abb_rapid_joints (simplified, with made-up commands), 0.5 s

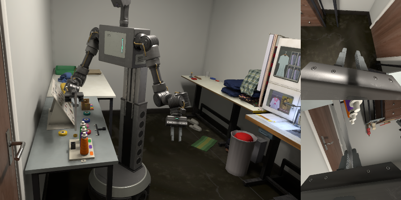R joints 21 9 -44 89 -23 -11 23, 534 108 256, 48 86 -17, -87 49 0, 11. L joints -4 18 68 99 -62 -60 -137, 329 700 186, 49 41 -77, 64 -77 0, 28. Torso joints 925. Base. Camera 1302 1229 750, -76 -57 -31, -62 78 9
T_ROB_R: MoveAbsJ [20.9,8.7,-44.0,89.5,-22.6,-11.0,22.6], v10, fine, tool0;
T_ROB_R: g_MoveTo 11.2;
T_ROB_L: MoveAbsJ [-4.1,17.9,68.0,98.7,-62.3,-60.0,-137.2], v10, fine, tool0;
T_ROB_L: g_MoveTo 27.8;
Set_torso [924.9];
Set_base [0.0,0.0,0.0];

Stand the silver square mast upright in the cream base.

T_ROB_R: MoveAbsJ [27.2,-4.0,-43.8,66.7,-14.7,4.6,15.0], v200, fine, tool0;
T_ROB_R: g_MoveTo 6.3;
T_ROB_L: MoveAbsJ [-4.1,17.8,68.1,98.9,-62.5,-60.0,-137.0], v10, fine, tool0;
